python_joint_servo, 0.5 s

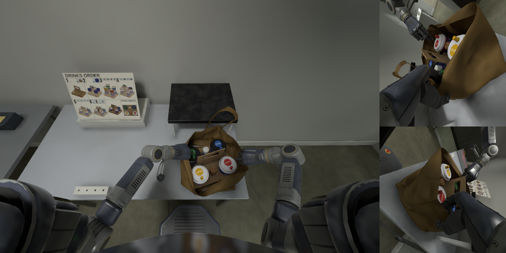R joints 90 11 -62 79 54 -91 -138, 389 -279 157, 44 7 -90, -15 99 0, 21, tips 15 27 124, 24 63 126, 6 63 125, -10 40 66, -21 39 59. L joints 85 12 -112 87 43 -48 -86, 416 34 152, 44 0 -90, -1 100 0, 21, tips 15 -27 124, 24 -61 125, 6 -63 125, -10 -40 66, -22 -39 59. Torso joints 834. Base. Head 0 56. Camera 104 -1 883, 56 0 -83, 0 -100 0
right.servo_j([1.564, 0.198, -1.082, 1.379, 0.943, -1.589, -2.412])
right.gripper.move(0.021)
right.move_thumb(0.015, 0.027, 0.124)
right.move_index(0.024, 0.063, 0.126)
right.move_middle(0.006, 0.063, 0.125)
right.move_ring(-0.010, 0.040, 0.066)
right.move_little(-0.021, 0.039, 0.059)
left.servo_j([1.481, 0.218, -1.955, 1.523, 0.748, -0.834, -1.508])
left.gripper.move(0.021)
left.move_thumb(0.015, -0.027, 0.124)
left.move_index(0.024, -0.061, 0.125)
left.move_middle(0.006, -0.063, 0.125)
left.move_ring(-0.010, -0.040, 0.066)
left.move_little(-0.022, -0.039, 0.059)
torso.move(0.834)
base.move(0.000, 0.000, 0.000)
head.move(0.000, 0.977)

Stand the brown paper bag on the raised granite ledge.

right.gripper.move(0.002)
right.move_thumb(0.015, 0.037, 0.124)
right.move_index(0.024, 0.052, 0.126)
right.move_middle(0.006, 0.053, 0.125)
right.move_ring(-0.010, 0.041, 0.066)
right.move_little(-0.021, 0.039, 0.060)
left.servo_j([1.482, 0.219, -1.956, 1.523, 0.748, -0.833, -1.508])
left.gripper.move(0.005)
left.move_thumb(0.015, -0.034, 0.124)
left.move_index(0.024, -0.051, 0.126)
left.move_middle(0.006, -0.054, 0.125)
left.move_ring(-0.010, -0.041, 0.065)
left.move_little(-0.021, -0.039, 0.059)
